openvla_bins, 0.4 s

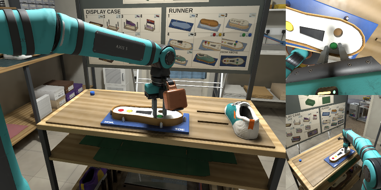R 67 71 796, 1 93 36, 95 -12 27, 31. Camera 423, -1 -93 -37

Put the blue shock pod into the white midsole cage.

87 95 156 127 118 124 71
